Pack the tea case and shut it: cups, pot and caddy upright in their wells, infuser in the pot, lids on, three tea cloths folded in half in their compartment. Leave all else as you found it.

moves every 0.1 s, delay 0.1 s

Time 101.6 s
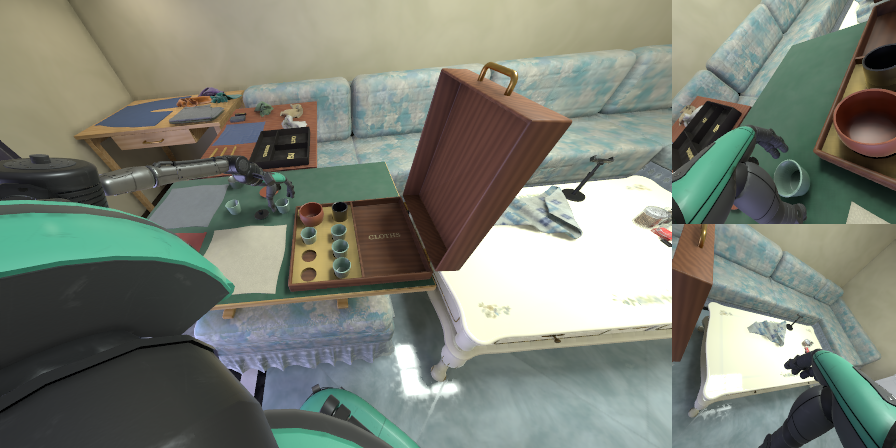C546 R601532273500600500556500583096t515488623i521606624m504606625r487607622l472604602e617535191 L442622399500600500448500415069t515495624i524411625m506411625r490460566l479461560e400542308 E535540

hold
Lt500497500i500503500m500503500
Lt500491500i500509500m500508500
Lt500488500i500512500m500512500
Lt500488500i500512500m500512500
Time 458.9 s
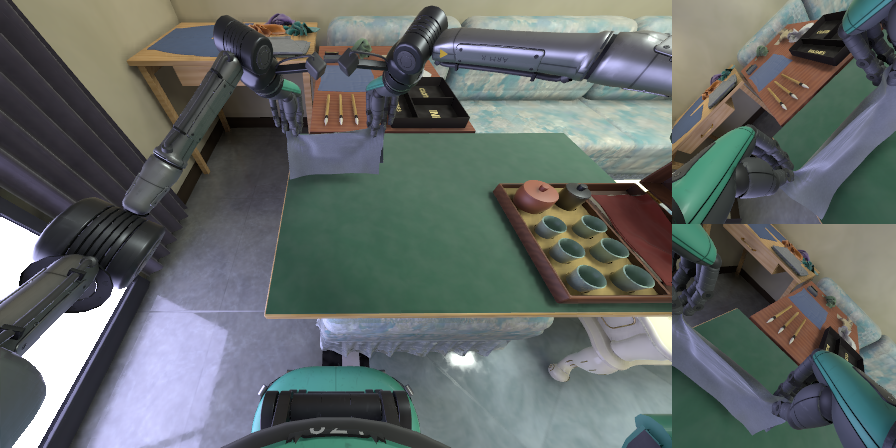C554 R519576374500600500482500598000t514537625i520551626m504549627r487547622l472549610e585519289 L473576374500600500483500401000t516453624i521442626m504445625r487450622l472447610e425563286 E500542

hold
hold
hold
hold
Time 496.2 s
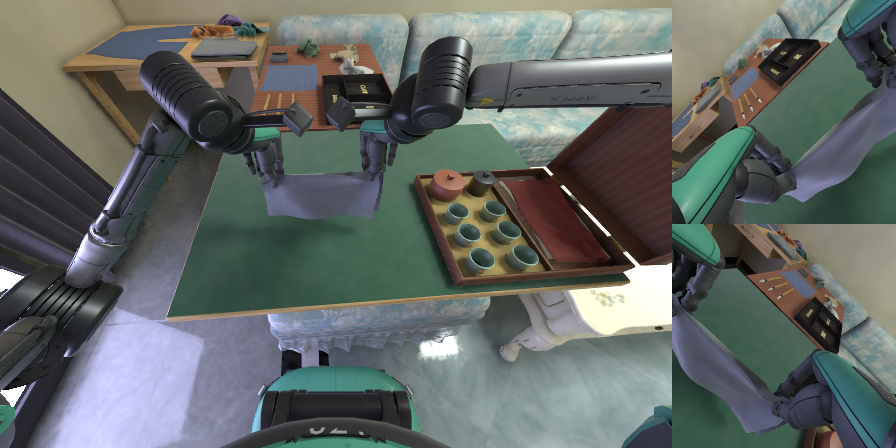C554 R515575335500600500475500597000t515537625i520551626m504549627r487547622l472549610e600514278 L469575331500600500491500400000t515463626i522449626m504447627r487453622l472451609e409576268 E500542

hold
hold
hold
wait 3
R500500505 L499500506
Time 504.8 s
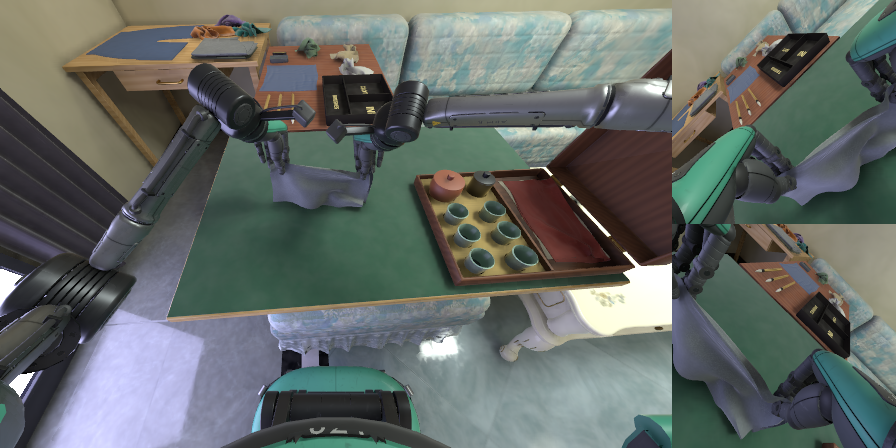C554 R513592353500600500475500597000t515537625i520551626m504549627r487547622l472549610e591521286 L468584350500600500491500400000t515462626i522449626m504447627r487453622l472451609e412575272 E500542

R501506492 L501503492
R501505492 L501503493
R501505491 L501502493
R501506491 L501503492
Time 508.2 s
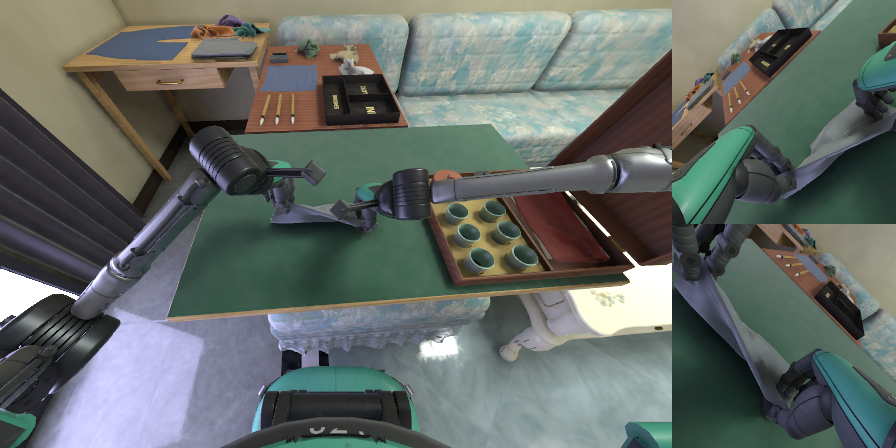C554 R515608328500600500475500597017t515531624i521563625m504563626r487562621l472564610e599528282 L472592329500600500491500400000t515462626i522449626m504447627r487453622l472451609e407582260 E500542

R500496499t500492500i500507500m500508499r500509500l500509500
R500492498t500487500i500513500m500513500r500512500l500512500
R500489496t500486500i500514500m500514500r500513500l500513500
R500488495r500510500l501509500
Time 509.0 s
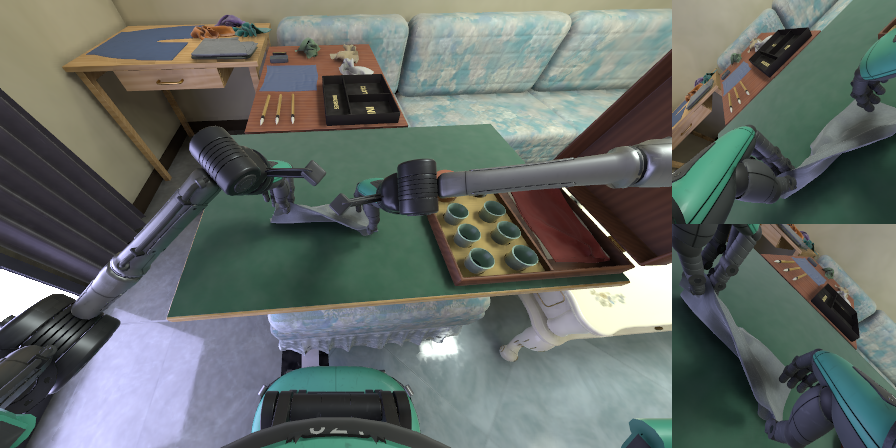C554 R515602326500600500475500597050t515515625i521579625m504580625r487580621l473582610e600526280 L472592329500600500491500400000t515462626i522449626m504447627r487453622l472451609e407582260 E500542

hold
hold
hold
R500502497t500501500i500499500m500499500r500496500l500497500
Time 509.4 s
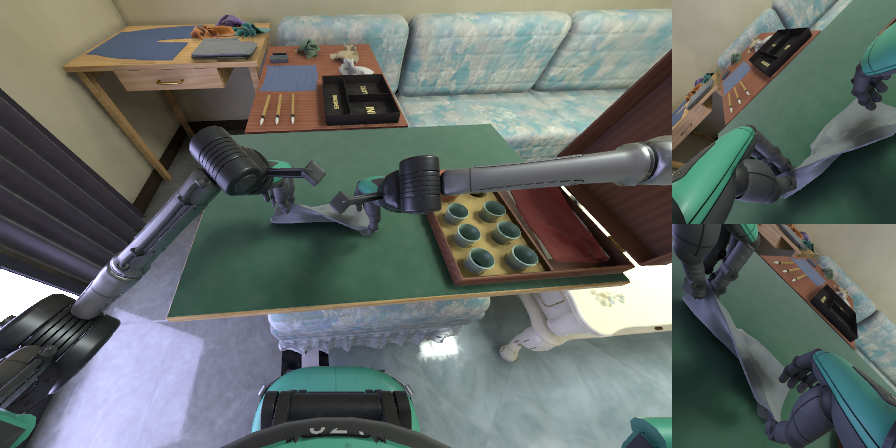C554 R515601325500600500475500597050t515514625i521579625m504580625r487580621l473582610e601525280 L472592329500600500491500400000t515462626i522449626m504447627r487453622l472451609e407582260 E500542

R499505494499501500500t500506500i500497500m500498500l500496500
R499506492499502500500t500503500i500498500r500498500l500500499
R499506492500502500500t500504500i500498500r500498500l500498500
R499507493500502500500t501509498i500495499m500496499
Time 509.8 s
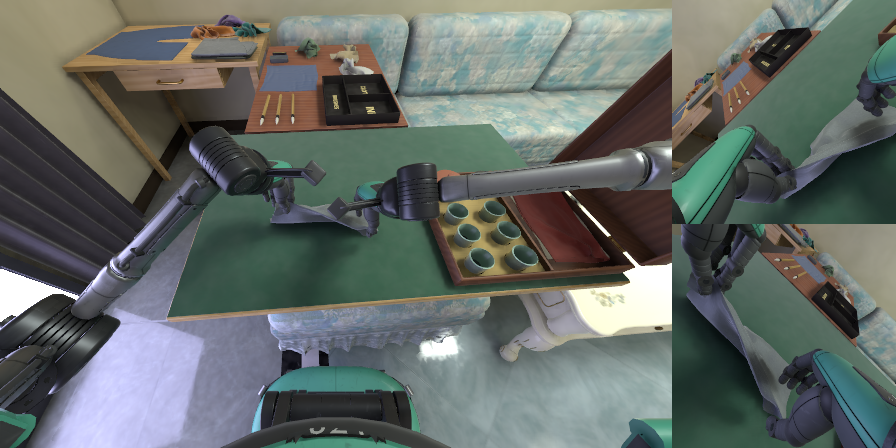C554 R515603323500600500477500597044t515518625i521577625m504578625r487577621l473579609e600526280 L472592329500600500491500400000t515462626i522449626m504447627r487453622l472451609e407582260 E500542

R499508494t500502500i500499500m500499500l500498500
R500508495t500507499i500496500m500497500
R500507497t499496500i500501500m500499500
R500507498t500496500m500499500
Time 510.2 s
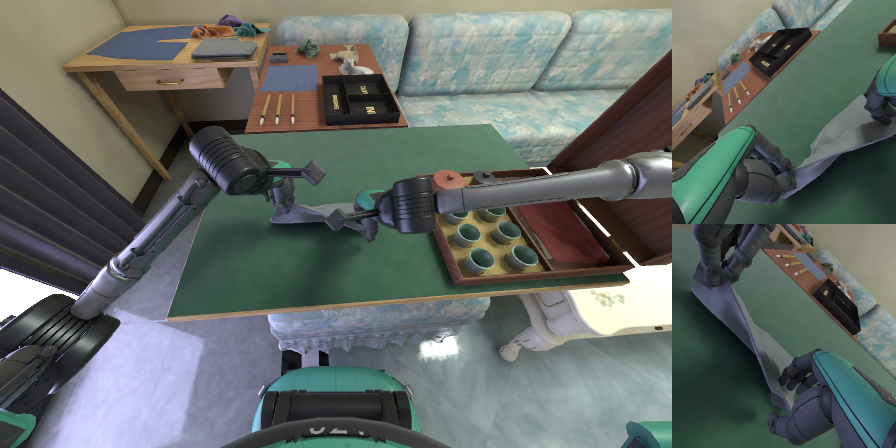C554 R514606321500600500478500598038t515523624i521575625m504576625r487575621l473577609e600528281 L472592329500600500491500400000t515462626i522449626m504447627r487453622l472451609e407582260 E500542

R500507499
R500508500
R500507500e498500502
R500504500
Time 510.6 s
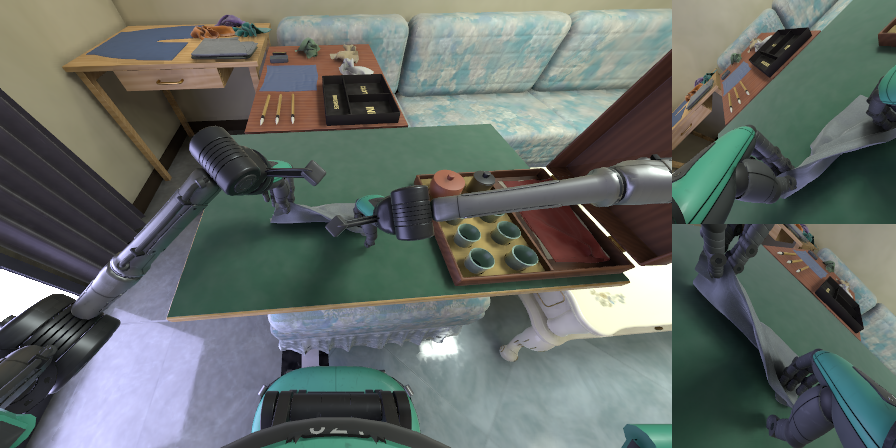C554 R514609320500600499478501598041t515519624i521575625m504575625r487575621l473577609e600529281 L472592329500600500491500400000t515462626i522449626m504447627r487453622l472451609e407582260 E500542

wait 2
Ri500500501
Rt500502500i500499500m500497500r500498500l500497500
Rt500504500i500496500m500495500r500495500l500495500
R500500501t500504500i500495500m500495500l500495500
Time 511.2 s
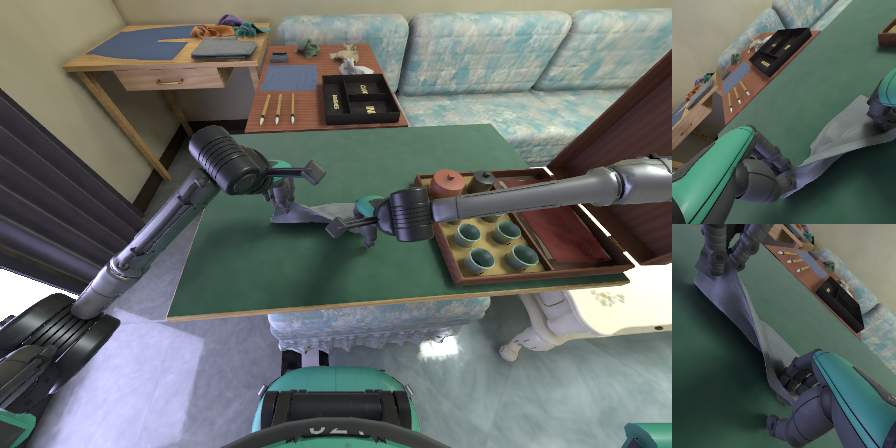C554 R514610320500600500478500598039t515520624i521574625m504573625r487574621l473576609e599529281 L472592328500600500491500400000t515462626i522449626m504447627r487453622l472451609e407582260 E500542

R500500502t500504500m500495500r500495500l500495500
R500500503t500503500i500495500m500495500r500495500l500495500
R499500503t500503500i500495500m500495500l500495500
R499500503t500503500i500495500m500495500r500495500l500495500
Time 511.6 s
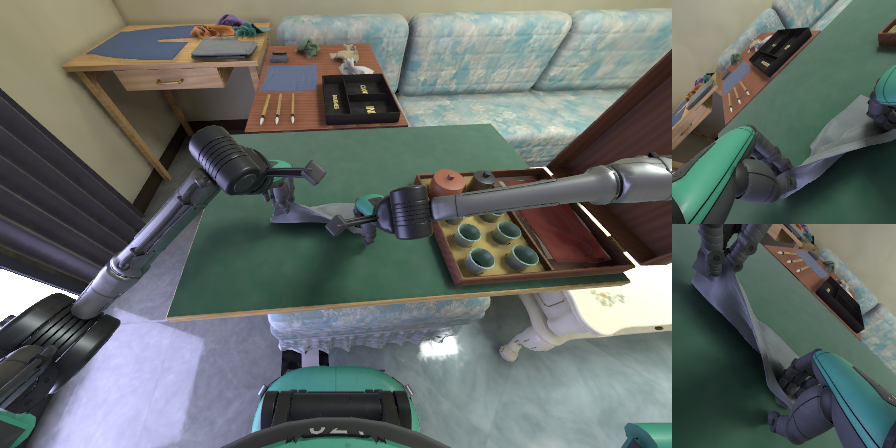C554 R514610322500600500478500598029t515524624i521569625m504567625r487568621l473569609e599529282 L472592328500600500491500400000t515462626i522449626m504447627r487453622l472451609e407582260 E500542

R500500503t500504500i500495500m500495500r500496500l500495500
R500500504i500495500m500495500r500496500l500495500
R499500504t500504500i500495500m500495500r500495500l500495500
R499500504t500504500i500495500m500495500l500495500
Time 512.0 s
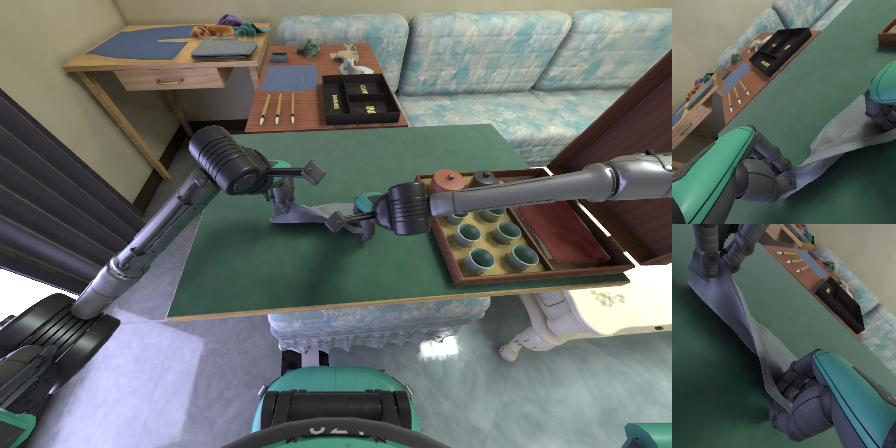C554 R514610323500600500478500598019t515528624i521563625m504561625r487563621l472563609e598529282 L472592328500600500491500400000t515462626i522449626m504447627r487453622l472451609e407582260 E500542

R500500504t500504500i500495500m500495500r500495500l500495500
R500500503t499504500i500495500m500495500r500495500l500495500
R499500503t499504500i500495500m500495500r500495500l500495500
R499500503t500504500i500495500m500495500r500495500l500495500
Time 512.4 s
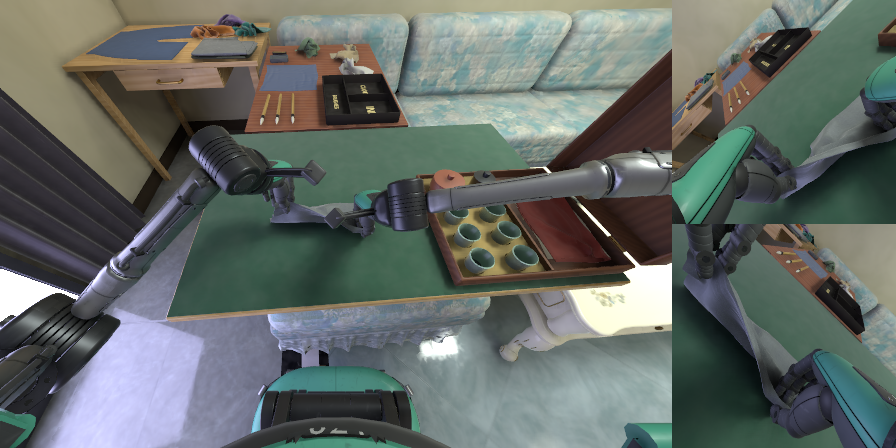C554 R514610324500600500478500598010t515532624i521558625m504556625r487557621l472558609e598529282 L472592328500600500491500400000t515462626i522449626m504447627r487453622l472451609e407582260 E500542

Rt500505500i500495500m500494500r500495500l500495500
Rt500505500i500494500m500494500r500495500l500495500
Rt500506500i500494499m500495499r500495500l501496500
Rt500508500i500494499r500496500
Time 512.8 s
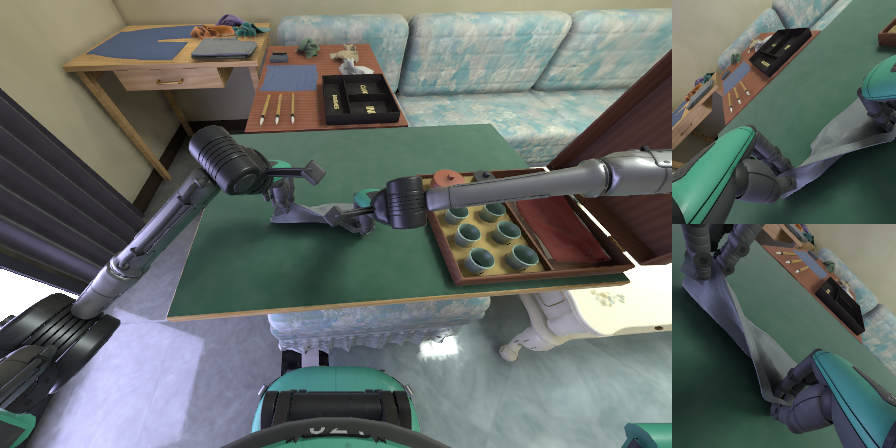C554 R513609325500600500478500598002t515534625i521552626m504551627r487551622l472551609e597529283 L472592328500600500491500400000t515462626i522449626m504447627r487453622l472451609e407582260 E500542

Rt500507498i500497499r500497500
Rt501515495i499493497m501494497
Rt501522492i499490496m501492497
Rt501525491i499490496m501492496
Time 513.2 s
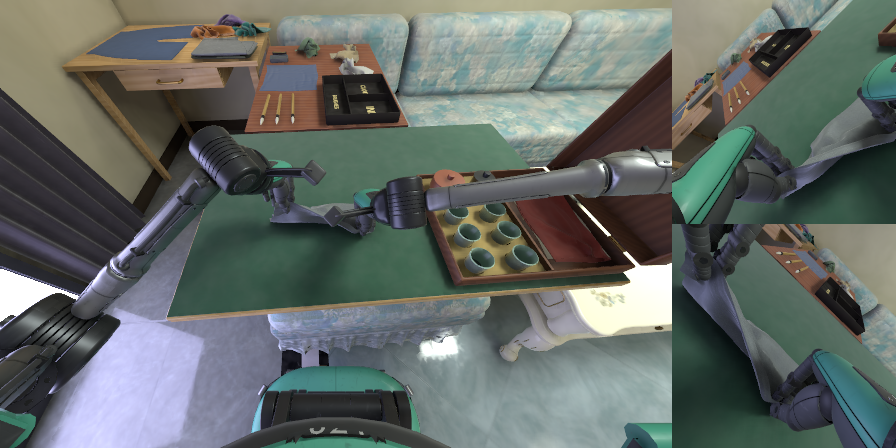C554 R513609325500600500478500598000t516534626i521548625m504550626r487547622l473549609e597529283 L472592328500600500491500400000t515462626i522449626m504447627r487453622l472451609e407582260 E500542

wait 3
R500497500 L499497500
R500492501 L499494501
R500489503500499500500 L499493501
R500488503 L499493501
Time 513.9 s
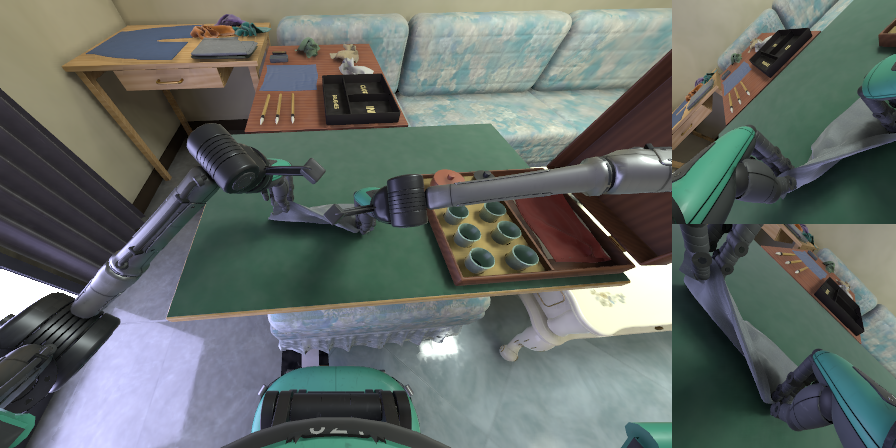C554 R514609325500600500478500598000t515535626i522548625m505549626r487547622l473549609e598528282 L472591328499600500491500400000t515462626i522449626m504447627r487453622l472451609e407582261 E500542

R500488503 L499493500
R500488503500499500500 L499493500
R501489503 L498493501e497495503
R501489503500499500500 L498493501
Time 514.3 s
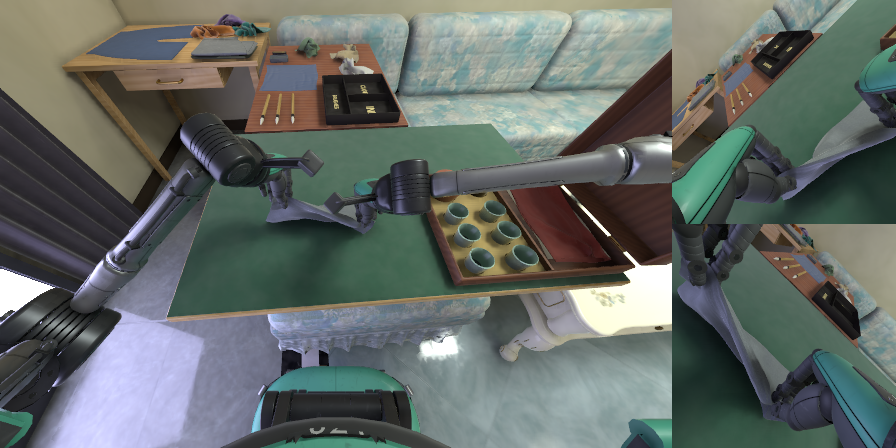C554 R513603327500600500477500597000t515535626i522548625m505548626r487547622l473549609e598526282 L471588329500600500491500400000t515462626i522449626m504447627r487453622l472451609e407581262 E500542

R500488503501499500500 L499493501
R500488502 L499493501
R500486503 L499493501
R500485504 L499493500
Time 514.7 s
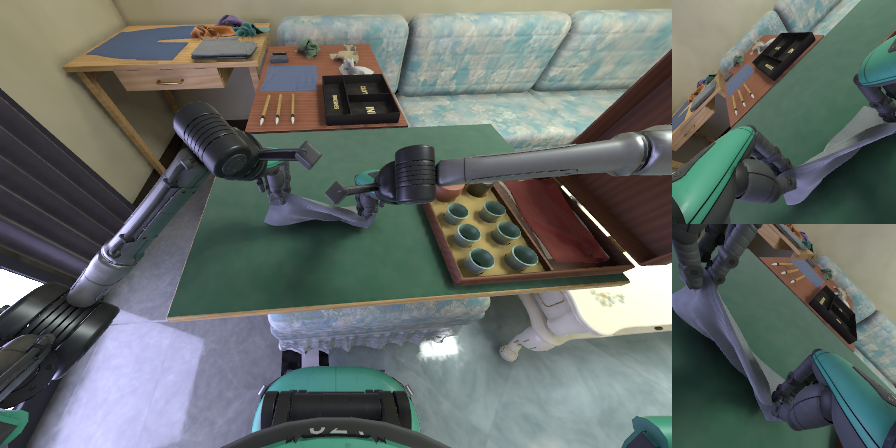C554 R514598328500600500476500597000t515535626i522548625m505548626r487547622l473549609e599523281 L471585330500600500491500400000t515462626i522449626m504447627r487453622l472451609e407580263 E500542

R500484504 L498493500
R501484504 L498493501
R501484504 L499493501
R501484504 L499493501
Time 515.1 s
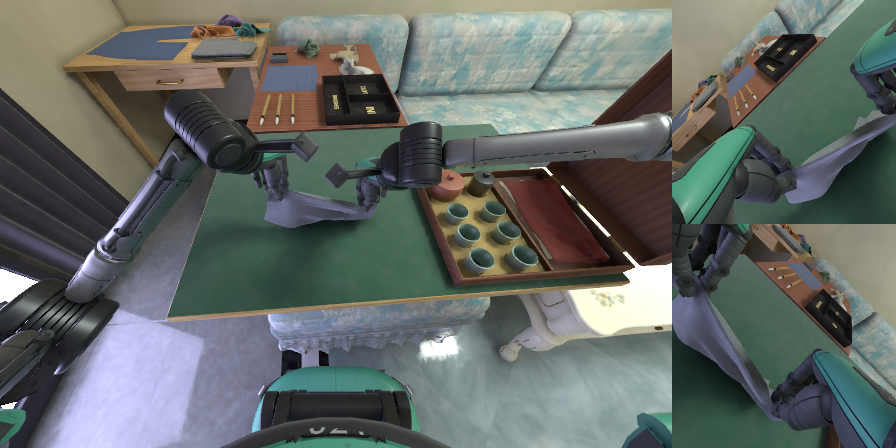C554 R514592330500600500475500597000t514535626i522548625m505548626r487547622l473549609e600521280 L470583330499600500491500400000t515462626i522449626m504447627r487453622l472451609e407579265 E500542

R500484504 L499493501
R500484505 L499493501
R500484504 L499493500
R501484504 L498493500
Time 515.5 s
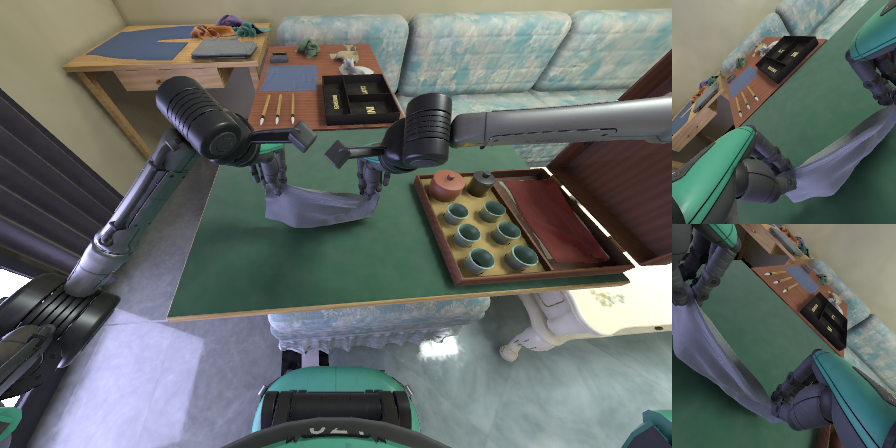C554 R514585332500600500476500597000t514535626i522548625m505548626r487547622l473549609e600518279 L469580330500600500491500400000t515462626i522449626m504447627r487453622l472451609e408578266 E500542

R501484504e499490498 L499493501
R501485504 L499493501
R500486504 L499493501
R500487503 L498494501
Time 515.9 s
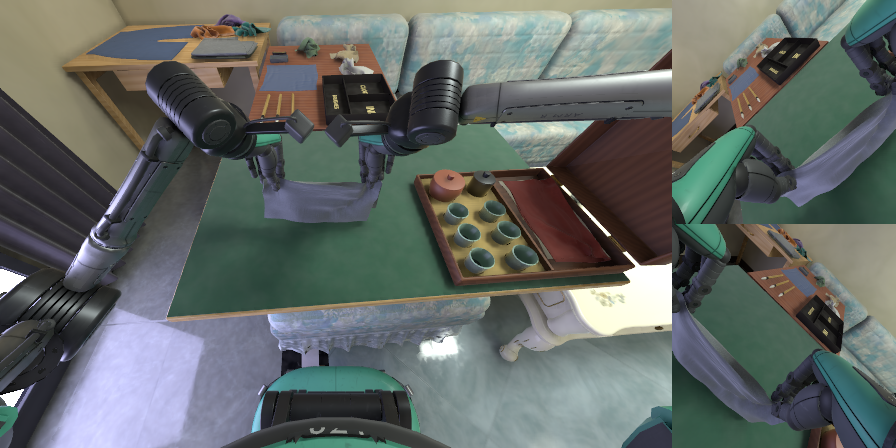C554 R514579333500600500475500597000t514535626i522548625m505548626r487547622l473549609e600514278 L469577331500600500490500400000t515462626i522449626m504447627r487453622l472451609e408577267 E500542

R500492501 L499496500
R500497500
hold
L500500500
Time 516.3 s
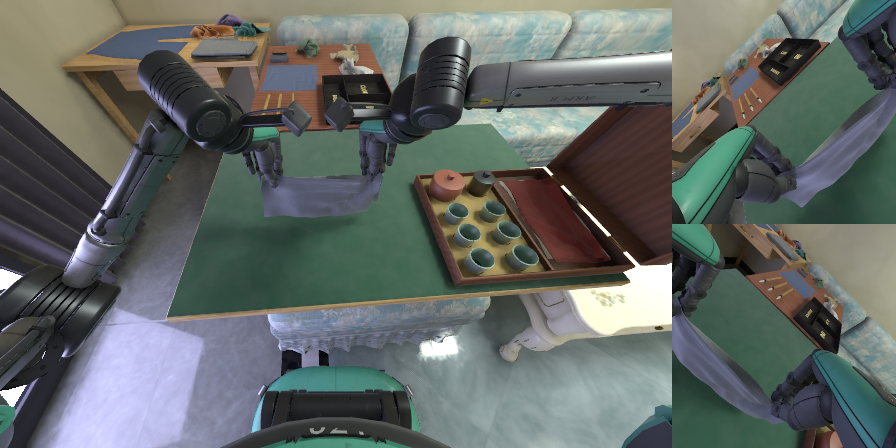C554 R514575334500600500475500597000t514535626i522548625m505548626r487547622l473549609e600513278 L468575331500600500491500400000t515462626i522449626m504447627r487453622l472451609e408576268 E500542

hold
hold
hold
hold
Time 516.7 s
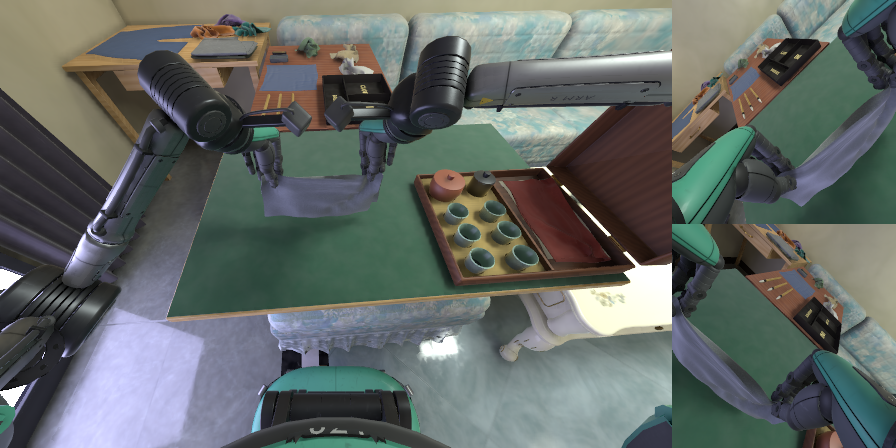C554 R514575334500600500475500597000t514535626i522548625m505548626r487547622l473549609e600513278 L468575331500600500491500400000t515462626i522449626m504447627r487453622l472451609e408576268 E500542

hold
hold
hold
hold
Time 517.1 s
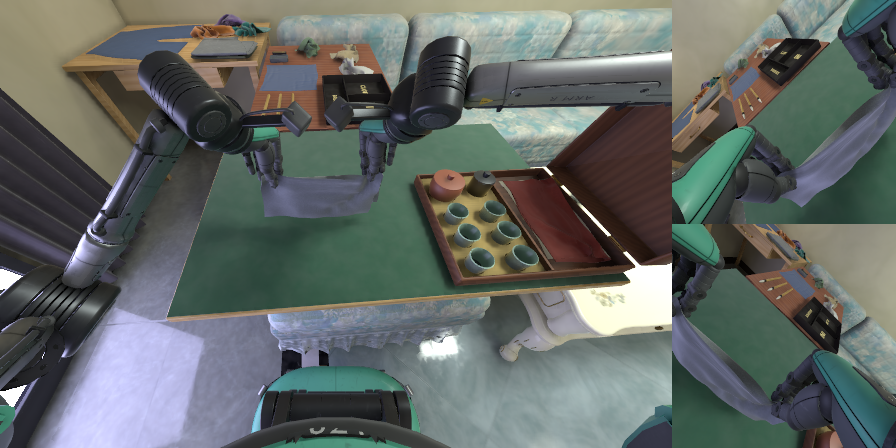C554 R514575334500600500475500597000t514535626i522548625m505548626r487547622l473549609e600513278 L468575331500600500491500400000t515462626i522449626m504447627r487453622l472451609e408576268 E500542

hold
R501500494 L500500494
R501501487 L501501487
R501501482 L501501482
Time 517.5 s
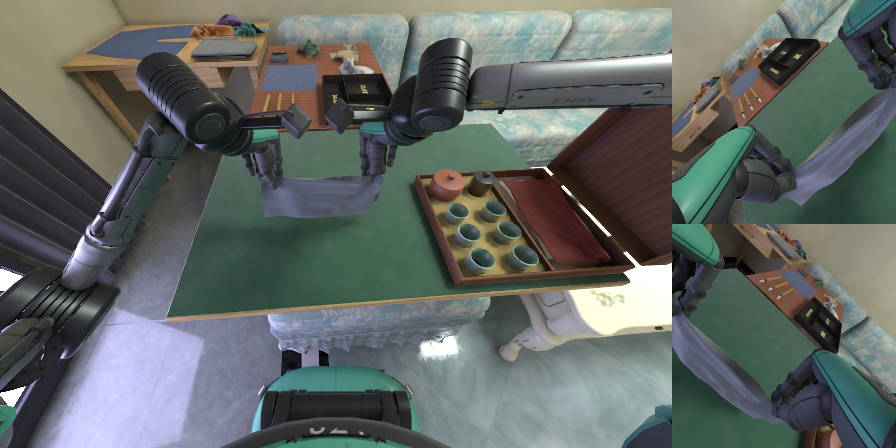C555 R514575333500600500476500597000t514535626i522548625m505548626r487547622l473549609e600513278 L469575329500600500491500400000t515462626i522449626m504447627r487453622l472451609e408576268 E500542

R501501480 L501501480
R501502480 L501501480
R501502480 L502502480
R501502480 L502502480e490497494
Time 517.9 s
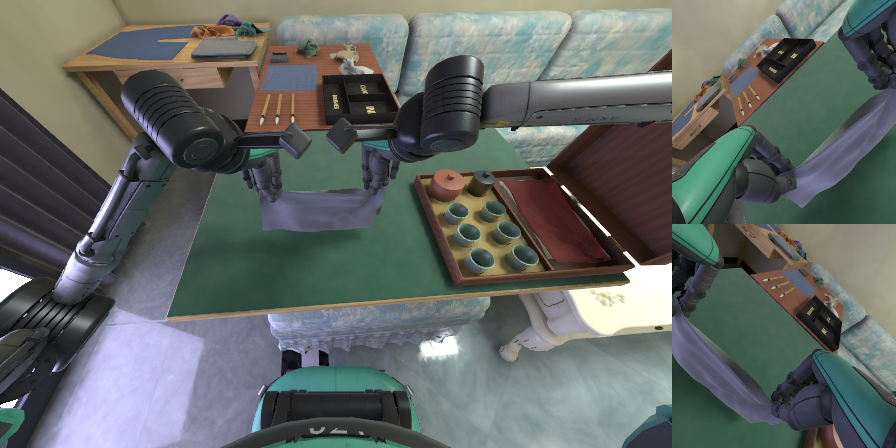C554 R515576326500600500476500597000t514535626i522548625m505548626r487547622l473549609e603514276 L469576322500600500490500400000t515462626i522449626m504447627r487453622l472451609e406578265 E500542

R502501480 L502502480e485491496
R502502479 L501501480e483488497
R501503480 L501502480e485490496
R501504483 L501504483e490495495
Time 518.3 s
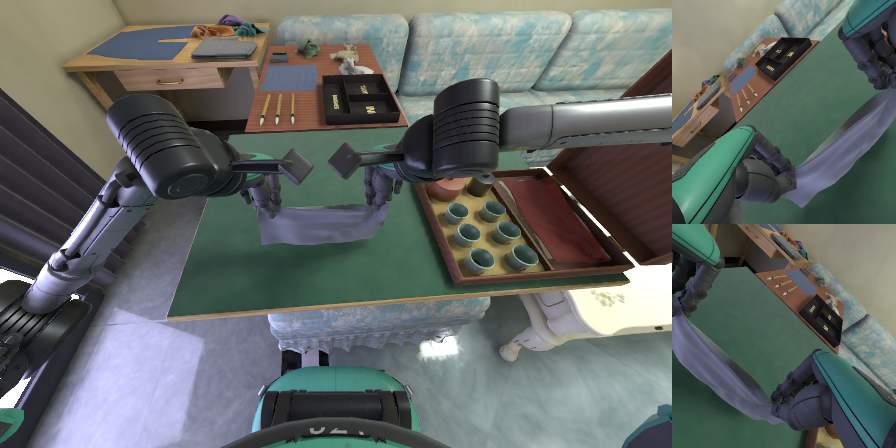C554 R516577316500600501475500597000t514535626i522548625m505548626r487547622l473549609e605514273 L470577312499600501491501400000t515462626i522449626m504447627r487453622l472451609e401575262 E500542

R500507487 L502507487e494501494
R500509495 L501509495
R500510502 L500509503
R500510507 L499510507
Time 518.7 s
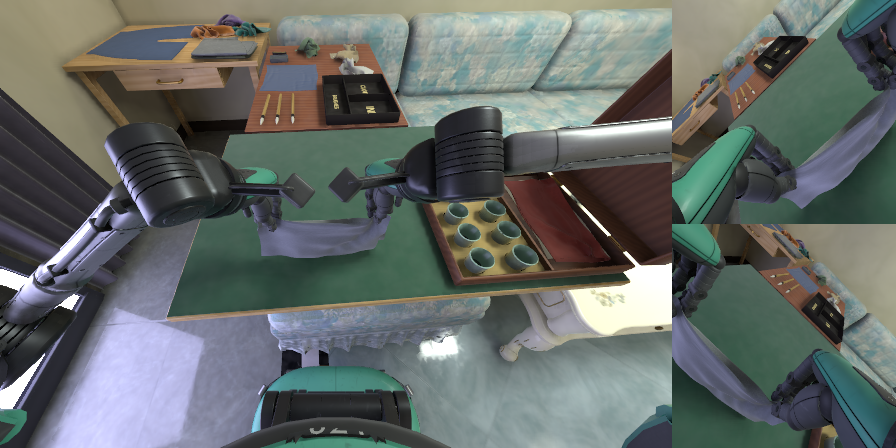C554 R516580312500600500476500597000t514535626i522548625m505548626r487547622l473549609e606515273 L470580308499600500491500400000t515462626i522449626m504447627r487453622l472451609e398574260 E500542

R499509509 L499509508
R499507510 L499506509
R500506510 L500504509
R500505510 L500502510
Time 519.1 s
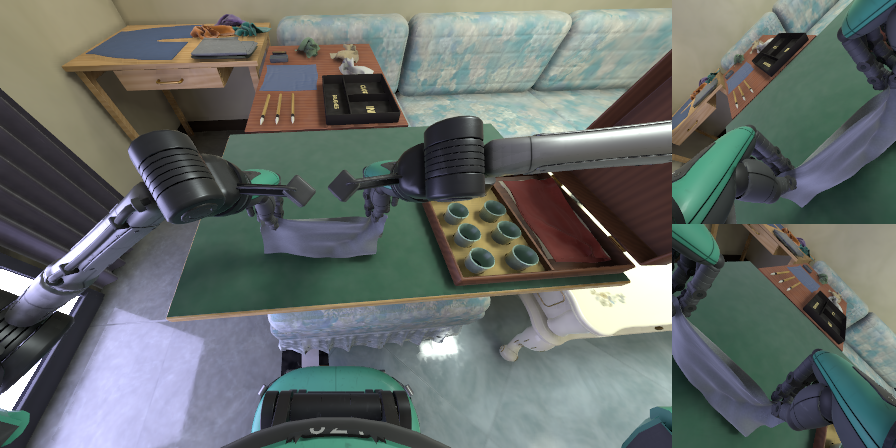C554 R516583315500600500476500597000t514535626i522548625m505548626r487547622l473549609e605517274 L470583311499600500491500400000t515462626i522449626m504447627r487453622l472451609e398575259 E500542

R499504511 L500501510
R499504511 L500501510
R499504512e495499504 L500501510
R499504511 L500501510
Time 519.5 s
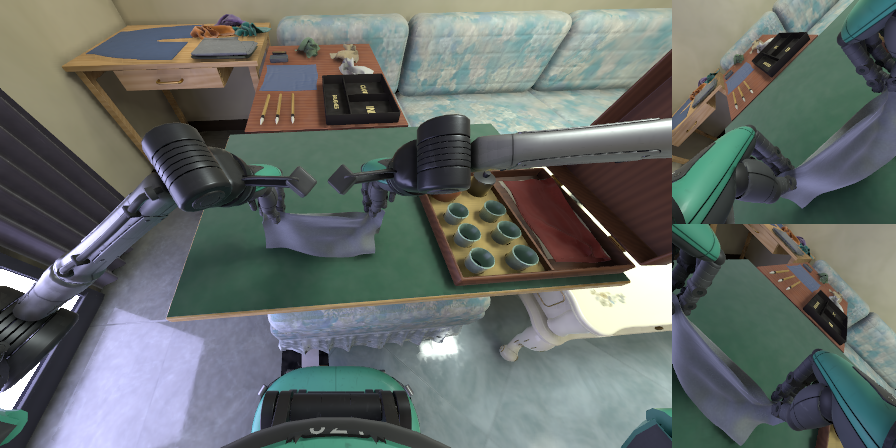C554 R515586321500600500475500597000t514535626i522548625m505548626r487547622l473549609e604518276 L470584316499600500491500400000t515462626i522449626m504447627r487453622l472451609e398575260 E500542

R500504511 L500501510
R500505511 L500502510
R499505511 L500502509
R499506511 L500502509
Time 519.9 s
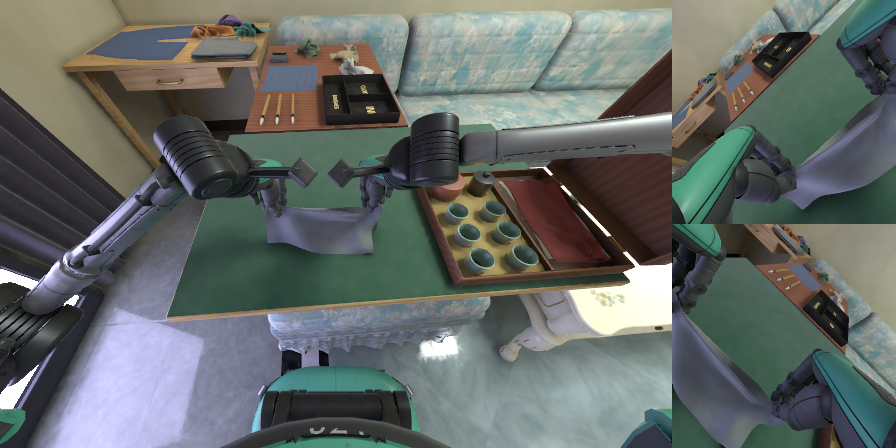C554 R515588326500600500475500597000t514535626i522548625m505548626r487547622l473549609e602518278 L470585321499600500491500400000t515462626i522449626m504447627r487453622l472451609e399575261 E500542

R500507511 L500502509
R500507511 L500502509
R499507510 L501502508
R499508510 L501502508
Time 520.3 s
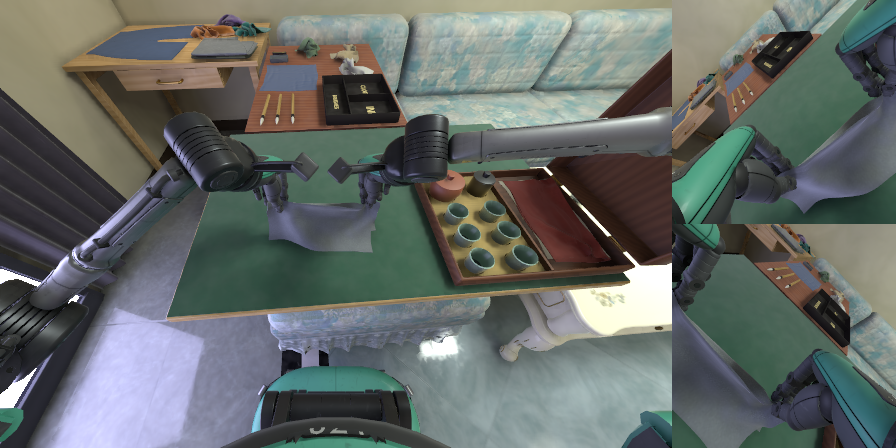C554 R515591330500600500475500597000t514535626i522548625m505548626r487547622l473549609e600520279 L470586325499600500491500400000t515462626i522449626m504447627r487453622l472451609e400575262 E500542

R500508510 L501502508
R500508510 L500503508
R499508510 L500503508
R499508510 L500502508
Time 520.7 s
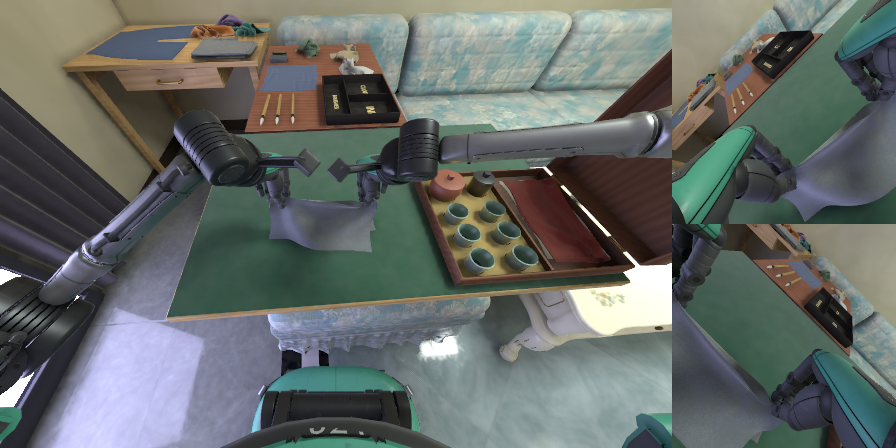C554 R514595335500600500475500597000t514535626i522548625m505548626r487547622l473549609e599521281 L470588328499600500491500400000t515462626i522449626m504447627r487453622l472451609e401575263 E500542

R500508510 L501502508
R500508511 L501503508
R499508510 L501503508
R499508510 L500502508
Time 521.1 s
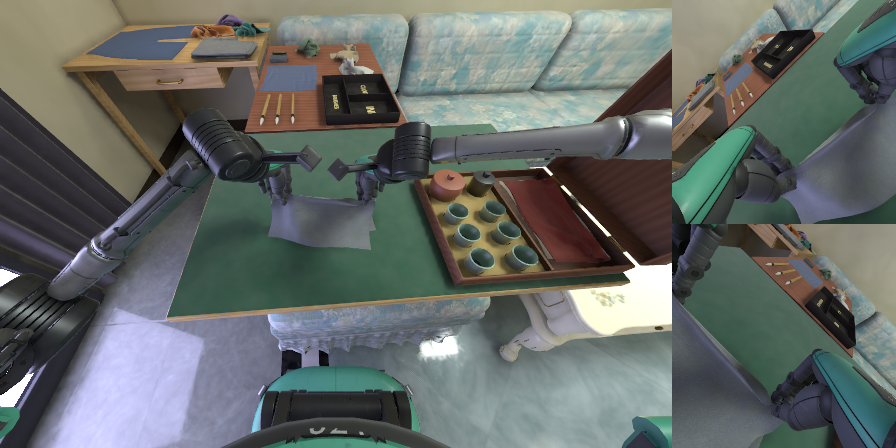C554 R514598339500600500475500597000t514535626i522548625m505548626r487547622l473549609e596523283 L470589332500600500491500400000t515462626i522449626m504447627r487453622l472451609e403575264 E500542

R500508510 L500502508
R500508510 L501502508
R500508510 L501503508
R500508511 L500503508
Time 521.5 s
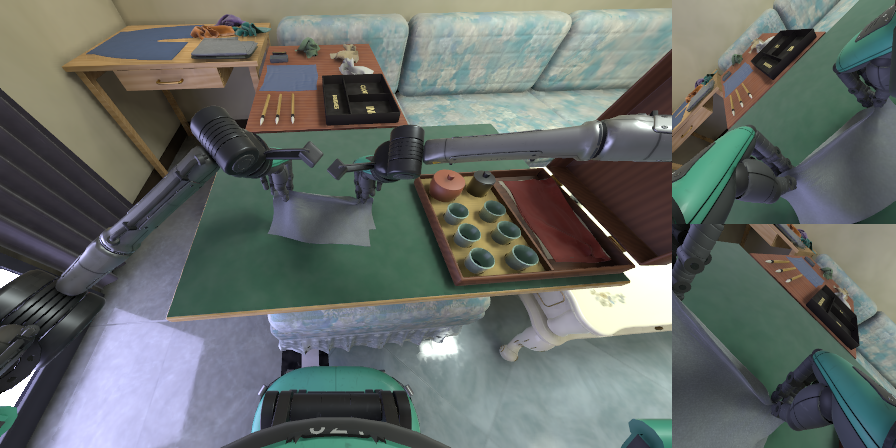C554 R514602344500600500475500597000t514535626i522548625m505548626r487547622l473549609e594525285 L471590335500600500491500400000t515462626i522449626m504447627r487453622l472451609e404575265 E500542

R499508510 L500502508
R499508510 L500502508
R500508510 L500502508
R500508510 L500502508
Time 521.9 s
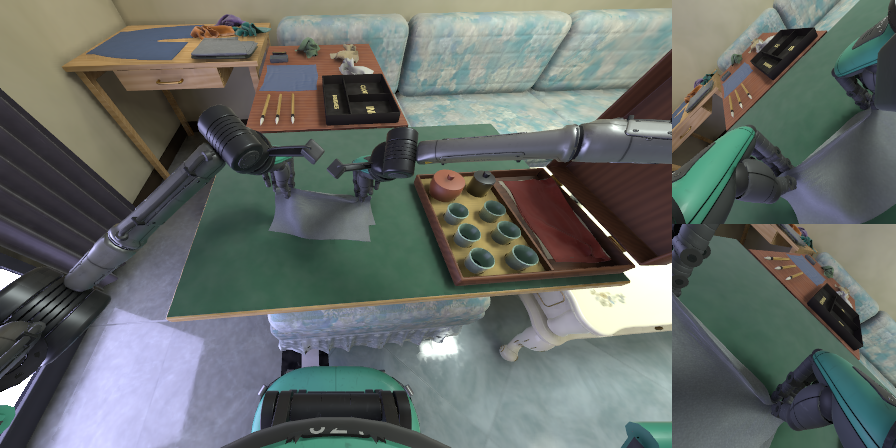C554 R513605348500600500475500597000t514535626i522548625m505548626r487547622l473549609e592527286 L471591339500600500491500400000t515462626i522449626m504447627r487453622l472451609e405575266 E500542

R500507509e493500504 L500502507
Re496498502 L500501504
hold
hold
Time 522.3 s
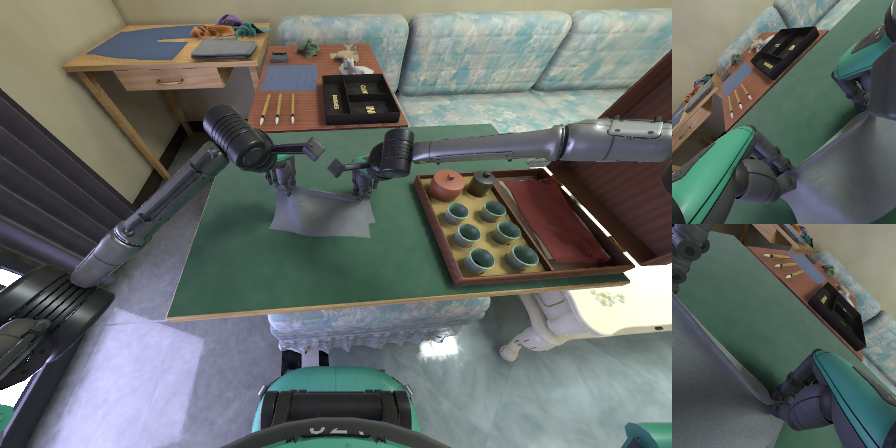C554 R513608351500600500476500597000t514535626i522548625m505548626r487547622l473549609e589528288 L471592341500600500491500400000t515462626i522448626m504447627r487453622l472451609e406575267 E500542

hold
R500502500t502523492m500494497
Rt502516494i498497498m500499498r500504500l499504500
R500502500t501504497i499507500m499508499r500508500l499510501
